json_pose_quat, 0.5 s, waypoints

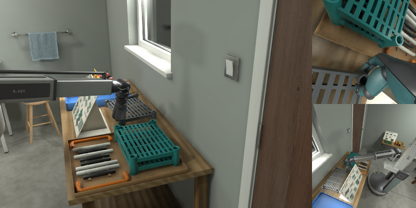R 659 474 55, 2 64 -76, -24 -74 -63, 40, tips 17 17 122, 24 74 123, 6 71 122, -8 29 64, -17 31 57. Base. Camera 550 -1060 738, 19 92 -36, 98 -20 -2
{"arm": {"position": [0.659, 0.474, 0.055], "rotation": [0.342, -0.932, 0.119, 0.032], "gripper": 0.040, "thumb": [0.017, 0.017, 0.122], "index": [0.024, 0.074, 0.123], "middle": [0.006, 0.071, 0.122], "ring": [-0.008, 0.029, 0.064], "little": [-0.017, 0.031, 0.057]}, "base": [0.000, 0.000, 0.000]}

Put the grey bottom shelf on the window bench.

{"arm": {"position": [0.659, 0.470, 0.042], "rotation": [0.348, -0.929, 0.120, 0.036], "gripper": 0.025, "thumb": [0.016, 0.036, 0.117], "index": [0.023, 0.062, 0.121], "middle": [0.006, 0.062, 0.120], "little": [-0.016, 0.031, 0.058]}}
